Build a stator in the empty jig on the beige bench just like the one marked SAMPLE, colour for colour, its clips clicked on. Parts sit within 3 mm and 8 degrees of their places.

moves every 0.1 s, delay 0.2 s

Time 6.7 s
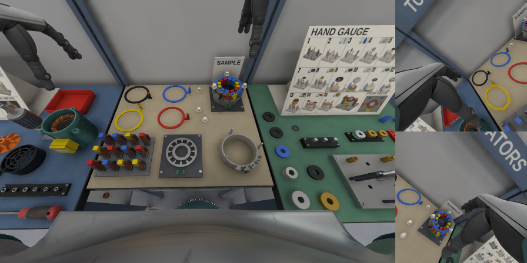C559 R527540341500600500500500600096t515488623i521606624m504606625e594515296 L417548325500600500500500400096t515512623i521394624m504394625e367537262

hold
R500498500 L500498500
R500492499e499494498 L500493499e501497501
R500485499e499488497 L500486499e503492501
R500479498501500500500e498482495 L500479499501500500500e503486500
R500476498e497479494 L500475499e504484502
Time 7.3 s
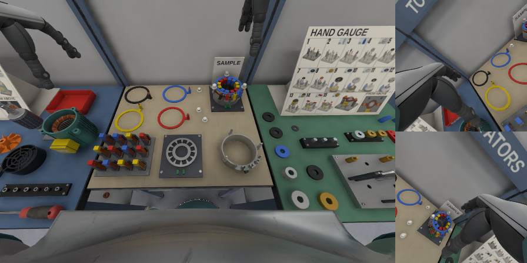C559 R527539342500600500500500600096t515488623i521606624m504606625e594515296 L417547325500600500500500400096t515512623i521394624m504394625e368538263

R500477500e497479495 L500476499e505484503
R500477501e497479495 L500477500e505483502
R500477500e498478494 L500477500e504481500
R500478499e498477494 L500478500e503480499
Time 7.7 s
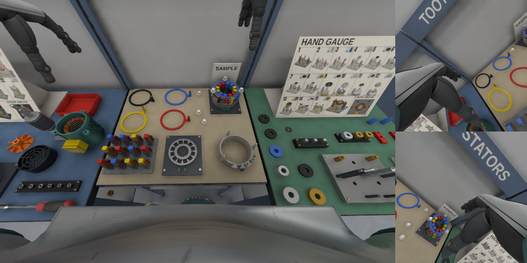C559 R527537345500600501500499600096t515488623i521606624m504606625e593515298 L417546329500600501500501400096t515512623i521394624m504394625e370540268

R500480500e499479495 L500480500e503481499
R500481501e498480495 L500481500e503482499
R500480501e498480496 L500480501e503482500
R500481500e498481496 L500481500e503483500
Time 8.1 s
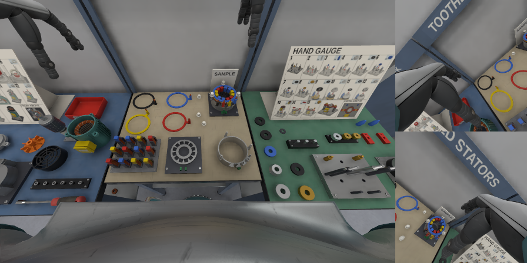C559 R527537349500600501500499600096t515488623i521606624m504606625e592515299 L417546332500600501500501400096t515512623i521394624m504394625e371541271

R500483500e499482496 L500483500e503484500
R500484500e499483497 L500484500e503485499
R500481500e498481496 L500481501e504483500
R500479501e498479496 L500480501e503481500
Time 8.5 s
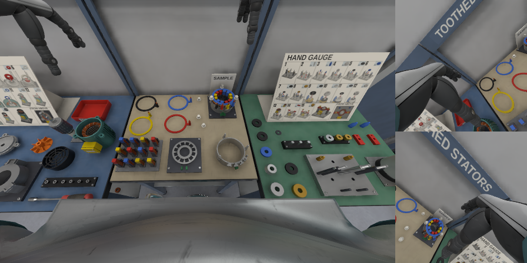C559 R527538351500600501500499600096t515488623i521606624m504606625e591515300 L417546335500600501500501400096t515512623i521394624m504394625e372542274

R500483501e498482497 L500483500e503484500
R500485501e499483497 L500484500e503485500
R500487501499500500500e499484497 L500487501499500500500e503486499
R500491500e500488498 L500492501e502490499
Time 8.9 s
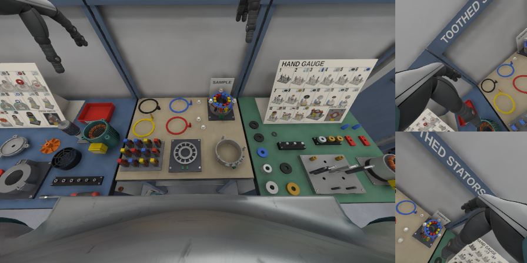C559 R527538354500600501500499600096t515488623i521606624m504606625e591515301 L417546338500600501500501400096t515512623i521394624m504394625e373543276

R500497500 Le501497499
hold
R500500501
hold
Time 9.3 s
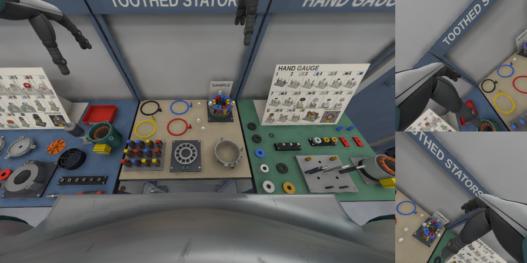C559 R527540355500600500500500600096t515488623i521606624m504606625e590516302 L417549339500600500500500400096t515512623i521394624m504394625e374545277

hold
hold
B493501501
B479504503
B465507504
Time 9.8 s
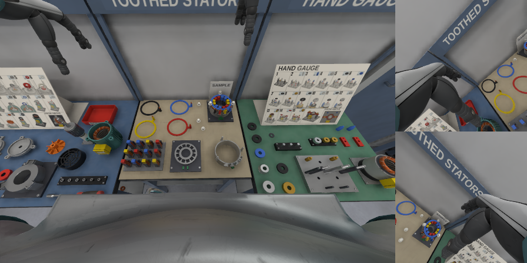C559 R527540355500600500500500600096t515488623i521606624m504606625e590516300 L417549339500600500500500400096t515512623i521394624m504394625e374545276

B459508505
B464507505
B477504503
hold
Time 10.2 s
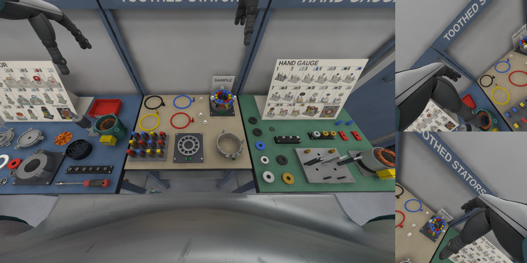C558 R527540356500600500500500600096t515488623i521606624m504606625e590516301 L417548339500600500501500400096t515512623i521394624m504394625e374545276

hold
hold
hold
hold
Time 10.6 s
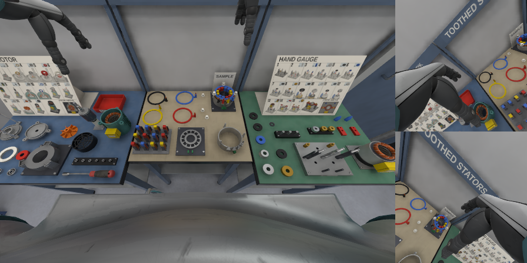C559 R527540355500600500500500600096t515488623i521606624m504606625e590516301 L417549339500600500500500400096t515512623i521394624m504394625e374545276

hold
hold
hold
hold
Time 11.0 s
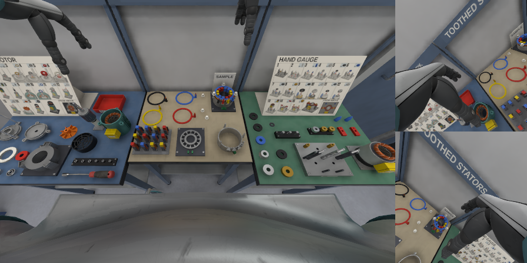C559 R527540355500600500500500600096t515488623i521606624m504606625e590516301 L417549339500600500500500400096t515512623i521394624m504394625e374545277

hold
Li499500500m500504500
Li498500500m500524497
Li496500500m501551480
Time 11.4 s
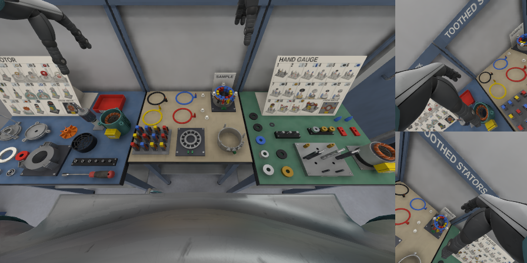C559 R527540355500600500500500600096t515488623i521606624m504606625e590516301 L417549339500600500500500400096t515512623i521394624m504394625e374545277

Li495500500m502556456
Lm502536456
Lm501514472
hold
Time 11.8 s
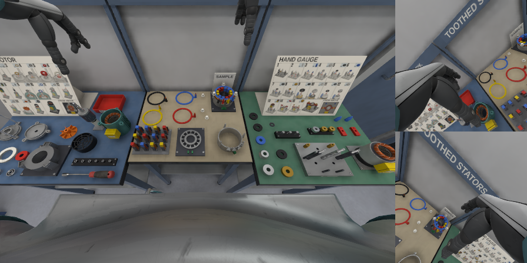C559 R527540355500600500500500600096t515488623i521606624m504606625e590516301 L417549339500600500500500400074t515512623i517395624m505451596e374545277

Lm500501494
hold
hold
R498502499499499502500 Lm500500499
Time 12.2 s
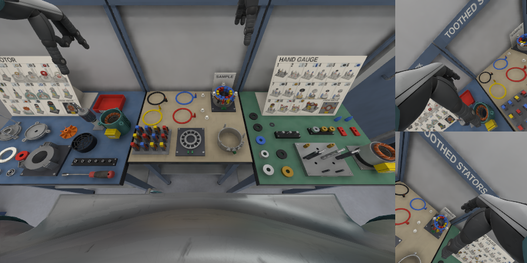C559 R527540355500600500500500600096t515488623i521606624m504606625e590516301 L417549339500600500500500400071t515512623i515396624m506456576e374545277

R496503497497498505500
R494504495496496508500e506504498
R491505493495495511500e510505496
R487505491493494514500e510506496
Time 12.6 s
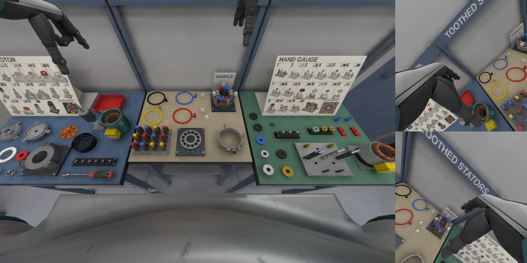C559 R526541355495600497498503600096t515488623i521606624m504606625e592517301 L417549339500600500500500400071t515512623i515396624m506456574e374545277

R484505488492493517500e511509496
R480503485491492521500e512513496
R476499481490490525500e513519496
R472495477489488528500e511522497
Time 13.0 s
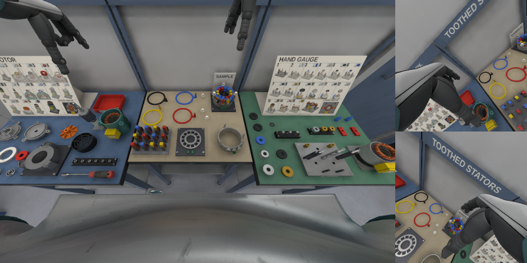C559 R519543350475596486486511598096t515488623i521606624m504606625e596521299 L417549339500600500500500400071t515512623i515396624m506456574e374545277

R468490473488486532500e510525497
R466483470488485536500e506530499
R468475470488486539500e504535499
R475468474488488541500e502539498
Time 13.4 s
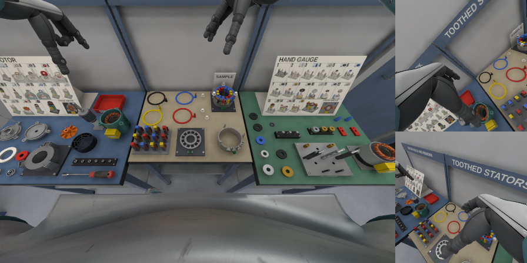C559 R505539338442573464462516591096t515488623i521606624m504606625e600532298 L417549339500600500500500400071t515512623i515396624m506456574e374545277

R485461481487492542500e503539495
R497457490486497544500e502541493
R511455501484502545500e502544489
R525458514481507544500e501545486
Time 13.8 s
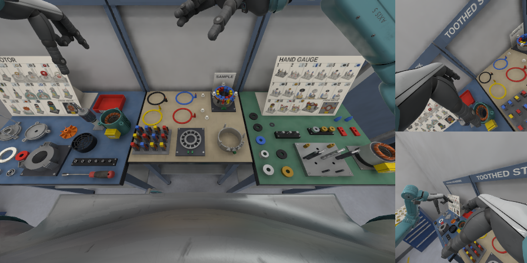C559 R495523328420523445444502583096t515488623i521606624m504606625e601547297 L417549339500600500500500400071t515512623i515396624m506456574e374545277

R539464526476511544500e501544482
R553472537467513544500e501543478
R564480543457511544500e501539477
R568488542448502547500
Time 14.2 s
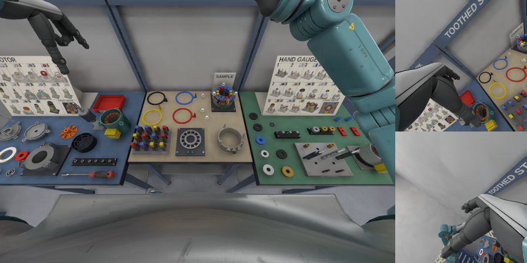C559 R508503336421455459456496590096t515488623i521606624m504606625e602565289 L417549339500600500500500400071t515512623i515396624m506456574e374545277

R563495534445492548500
R550500524450485547500
R538505515456482545500e498511492
R529510511460482543500e499508494
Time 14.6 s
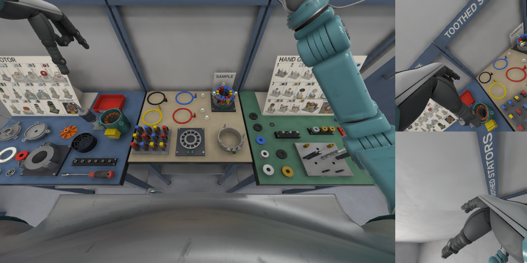C559 R537497354469406515446531579096t515488623i521606624m504606625e603575282 L417549339500600500500500400071t515512623i515396624m506456574e374545277

R523516509463482542500e500506495
R519524508464484541500e500506494
R516533507463486540500e500506493
R513543505461488539500e502506491
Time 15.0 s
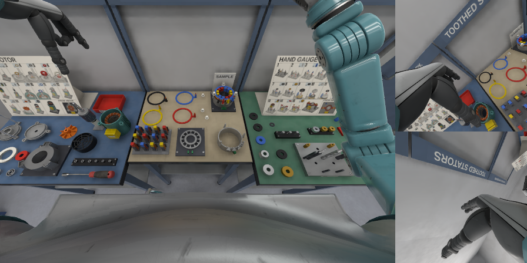C559 R550503360514426565412521542096t515488623i521606624m504606625e603578279 L417548339500600500500500400071t515512623i515396624m506456574e374545277

R511553503458490539500e503507490
R509563499456494537500e504507488
R508572492453497534500e505507486
R506576483452500531500e506506484
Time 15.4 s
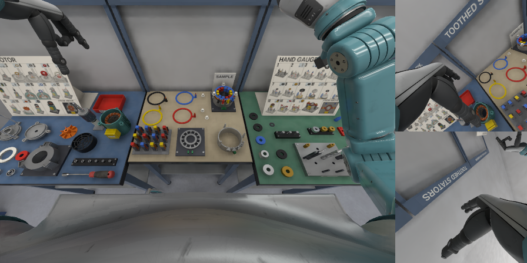C559 R556525363527489596404485525096t515488623i521606624m504606625e605581274 L417549339500600500500500400071t515512623i515396624m506456574e374545277

R505574475452503527500
R504568469454505522500
R504560464458505518500
R504551461461505514500
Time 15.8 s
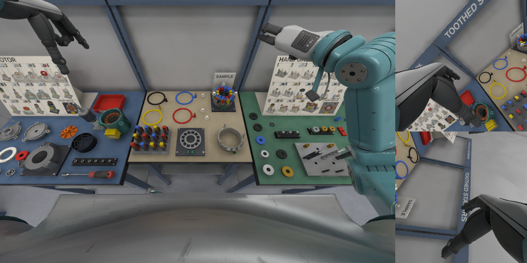C559 R558560354517562577416469544096t515488623i521606624m504606625e607583268 L417548339500600500500500400071t515512623i515396624m506456574e374545277

R504542461465505511500e504502489
R503533464470505508500e502503491
R503526468474504506500e502502492
R503519472479503504500
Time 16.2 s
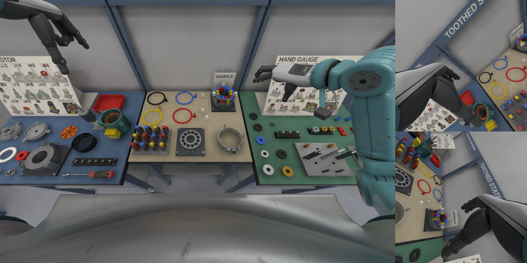C559 R559582336505594533425482564096t515488623i521606624m504606625e609585262 L417549339500600500500500400071t515512623i515396624m506456574e374545277

R503514477483503502500
R502509484488502501500
R501505490493501501500
hold
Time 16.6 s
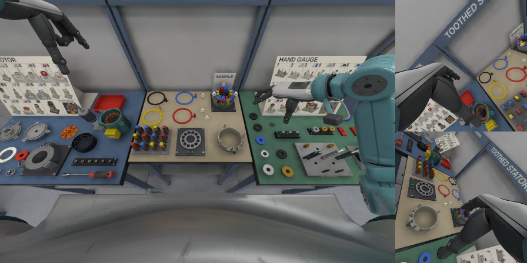C559 R560589324501600504429498570096t515488623i521606624m504606625e610584259 L417549339500600500500500400071t515512623i515396624m506456574e374545277

R500501499499500500500
hold
hold
L509517498t500499501i500502501
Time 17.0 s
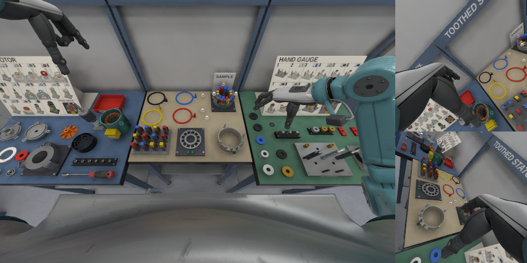C559 R561591322500600500429500571096t515488623i521606624m504606625e611584259 L417549339500600500500500400071t515512623i515396624m506456574e374545277

L519534495t500494501i500508501
L524547493t500488502i500512501
L526554493t500487501i500512500
L527558492t500489501i500511500
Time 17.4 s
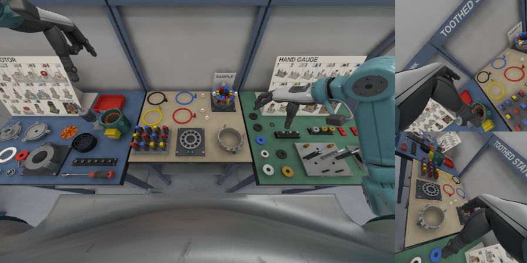C559 R561591322500600500429500571096t515488623i521606624m504606625e611584259 L422558338500600500501500400066t515510623i516402626m506456574e374550275

L527557492t500494499i500511500
L526557492t500496498i500512500
L526558492t500492499i500511500
L527558492t500490500i500511500
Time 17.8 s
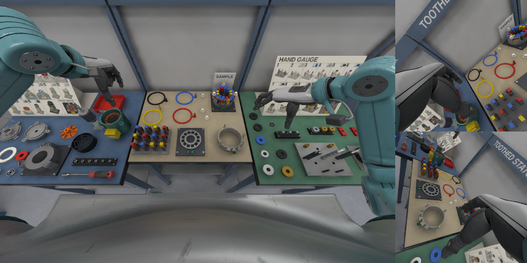C559 R561590322500600500429500571096t515488623i521606624m504606625e611584259 L434582335500600500501500400045t515496625i516417626m506456574e376562273

L527557493t500488500i500505500
L526557493t500489500i500504500
L526557492t500490500e517528496
L526557492t500496499i500509498m500500499
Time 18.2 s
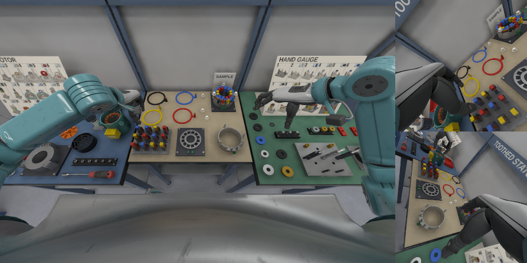C559 R561590322500600500429500571096t515488623i521606624m504606625e611584259 L445607332500600500501500400028t515485624i516427626m506456574e383575271

L525553493t500501500i500501500m500500501
L516534495500501500500t500499500i500501500
Lt500490499i500507499m500500499
L500501500t500498500i500498500m500499500
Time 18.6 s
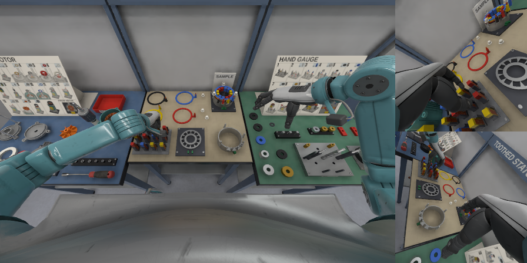C559 R561590322500600500429500571096t515488623i521606624m504606625e611584259 L455629328500600500500500400021t515480624i516432625m506457574e391585269

R500500500 Lm501500500
Lt500503501m500500501
L500503501t500497500i499503500
L499509501t500495500i499504500
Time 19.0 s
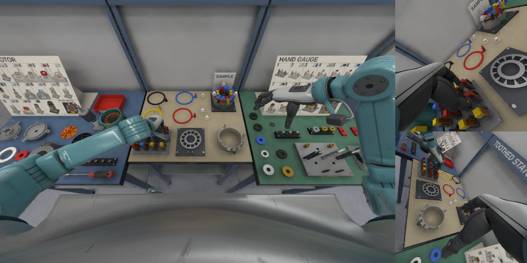C559 R561590322500600500429500571096t515488623i521606624m504606625e611584259 L456631328500600500500500400018t515477624i516430625m507456574e391585269

L499513501t500494500
L500514502t500495500i500505500
L500510502t500496500i500505500
L500505501t500496500
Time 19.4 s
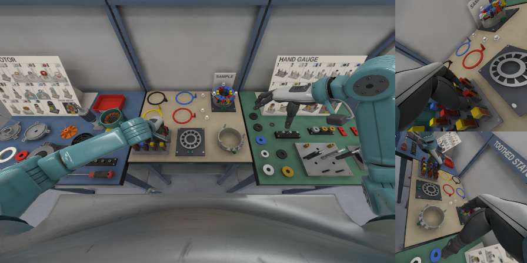C559 R561590322500600500429500571096t515488623i521606624m504606625e611584259 L456635329500600500500500400012t515472624i515433625m506456574e391586268

Lt500496500i501505500
Lt500496500i501505500
Lt500496500i501505500
Lt499500500i500502500
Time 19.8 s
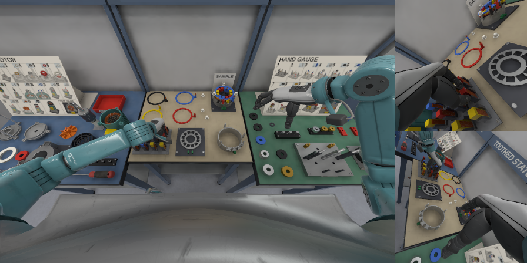C559 R561590322500600500429500571096t515488623i521606624m504606625e611584259 L456637329500600500500500400005t516467624i516439626m506456574e392587268

L500497500t500496498i500504498m500500499
L500492500t501491497i501509497m500500497
L505486503501495500500t501487496i501511496
L515480506500485500500m500500497
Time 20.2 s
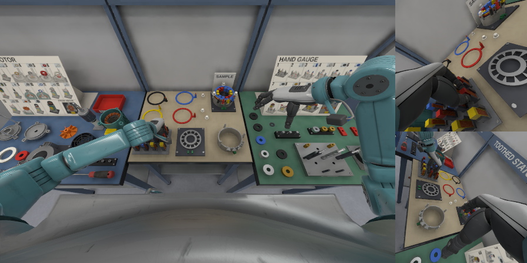C559 R561590322500600500429500571096t515488623i521606624m504606625e611584259 L456636329500600500500500400003t515467624i516441625m506456574e391586268

L525481510500477500500m500500497e542514524
L531486513500470500500m500500497e556516527
L534491514500467501500m500500497e566514526
L535492513500466501500m500500497e570509523
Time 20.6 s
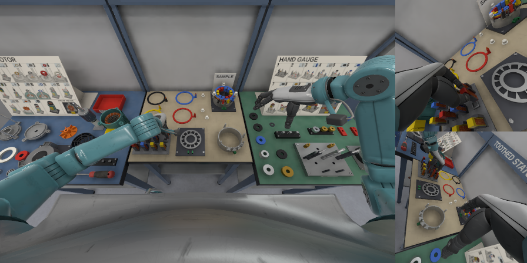C559 R561590322500600500429500571096t515488623i521606624m504606625e611584259 L463629332500600500524500403002t515466624i516442625m506456570e407592277

L532498512500470501500e562503516
L524509509500477500500m500500497
L514512505500486500500
L506507502
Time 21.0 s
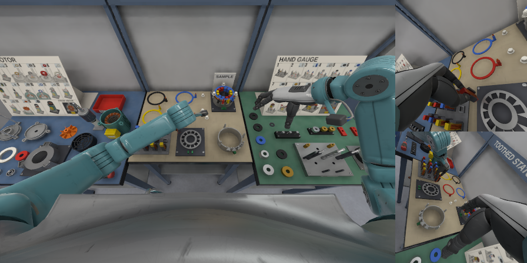C559 R561590322500600500429500571096t515488623i521606624m504606625e611584259 L476628338500600499564500423002t515466624i516442625m506456567e432594283

L502502500501499500500m500500497
hold
hold
L504502496503499501500
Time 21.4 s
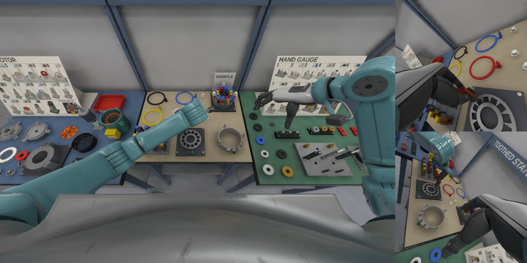C559 R561591322500600500429500571096t515488623i521606624m504606625e611584259 L479631339500600500571500429002t515466624i516442625m506456564e435595283

L507503493505497502500
L506504494
L503505498
L501506500
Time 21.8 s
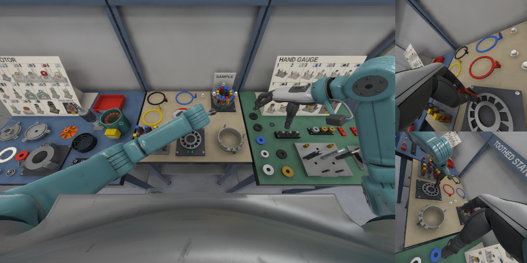C559 R561591322500600500429500571096t515488623i521606624m504606625e611584259 L481632337498600504572504431002t515466624i516442625m507456563e437596282

L500507500
L500507499
L500507499
L500504500
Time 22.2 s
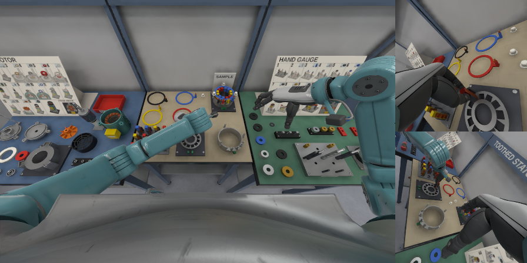C559 R561591322500600500429500571096t515488623i521606624m504606625e611584259 L481634337498600504573504431002t515466624i516442625m507456563e437597281

hold
hold
L500500500t501492498i501508498m500499500
L500501500t500497499i500503499m500499500
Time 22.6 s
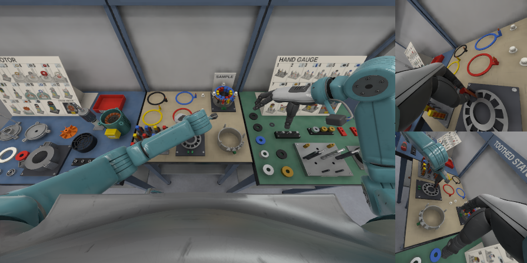C559 R561591322500600500429500571096t515488623i521606624m504606625e611584259 L481636337498600504573504431002t515466624i516442625m507456563e437597281

Lt500501500i500499500m500501500
Lt500502500m500501500
L500497500t500502500i500498500
L498490500500502500500t500503500i500498500
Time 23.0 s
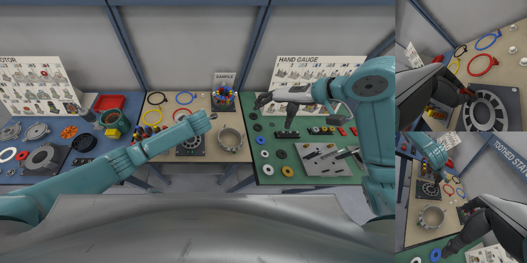C559 R561591322500600500429500571096t515488623i521606624m504606625e611584259 L481636337498600505573504431004t515467624i516440626m507456563e437597281

L490475502499513500500t500505500i499494500m500500502
L478464504498526500500t500509500i499491500m500500504e453488510
L462472507498534500500
L451489508498538500500i500495500m500500507
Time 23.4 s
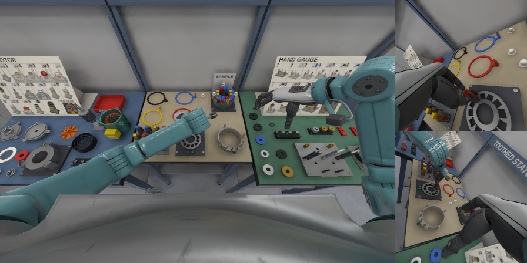C559 R561591322500600500429500571096t515488623i521606624m504606625e610584259 L478629337499600504563504423009t515471624i515436626m507456564e428594283

L452510507497539500500
L460523505497536500500
L477519503498523500500m500500502
L491507502500509499500m500500502
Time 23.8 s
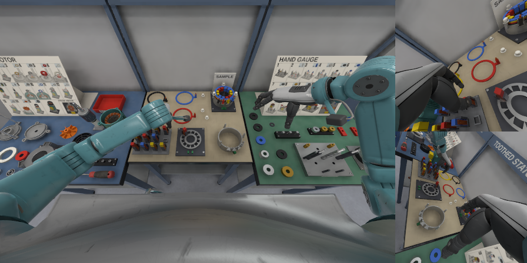C559 R561590322500600500429500571096t515488623i521606624m504606625e611584259 L460627340499600501514501401019t515477624i515429626m507456571e398587276

hold
L500501500m499500502
hold
hold
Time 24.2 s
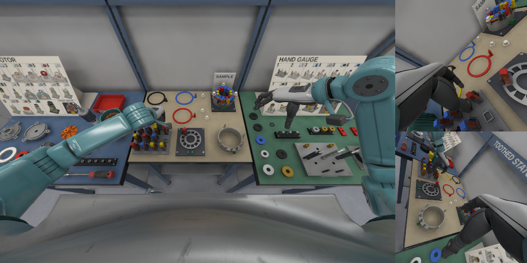C559 R561590322500600500429500571096t515488623i521606624m504606625e611584259 L456630340500600500499500400019t515477624i515429626m507456573e395585274

Lm500500501
L500501500
hold
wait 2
L500506500t501496500i500506500
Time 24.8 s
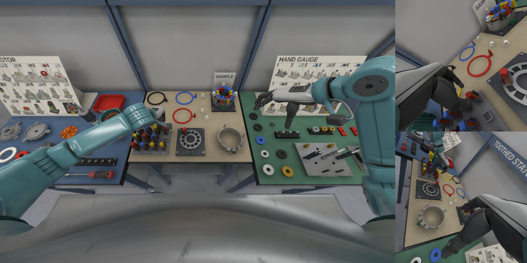C559 R561590322500600500429500571096t515488623i521606624m504606625e611584259 L456630340500600500500500400019t515477624i515429626m506457574e395585274

L500512500
L500515500t500496500i500506500
L500513501t500497501i500506500
L500508501t500497501i500506500
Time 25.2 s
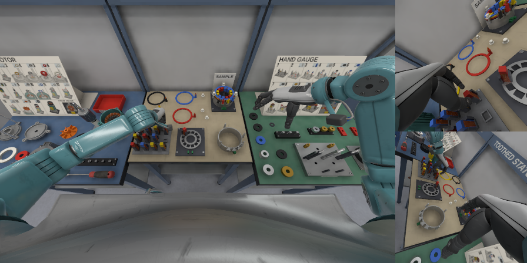C559 R561590322500600500429500571096t515488623i521606624m504606625e611584259 L456634340500600500500500400013t515474624i515434626m506457574e395587273

Lt500496500i500506500e499498502
Lt500494500i501507500
Lt500494500i501506500
Lt500495500i501507500
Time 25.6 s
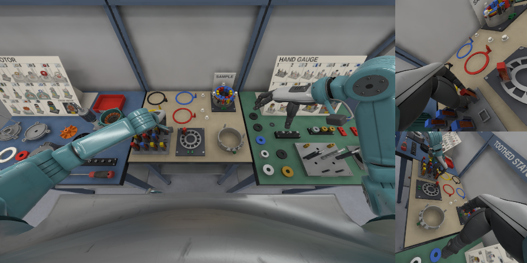C559 R561590322500600500429500571096t515488623i521606624m504606625e611584259 L456636341500600500500500400005t515469625i516441626m506457574e395586274

Lt500496498i501505498
Lt500492497i501509496m500500497
L500500500t501487495i502513494
L500495500i502512495m500500497
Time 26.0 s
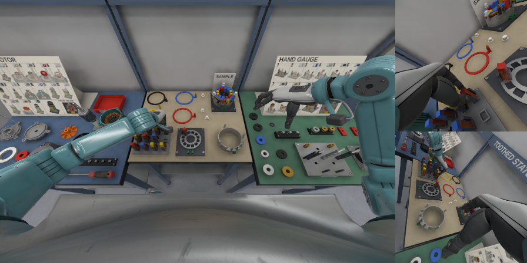C559 R561590322500600500429500571096t515488623i521606624m504606625e611584259 L456636341500600500500500400003t515469625i516444626m506457574e395586273

L501486500499499500500i502512496m500500497
L506467502499496500500m500500497
L514453503500493500500m500500497
L532459507500490500500
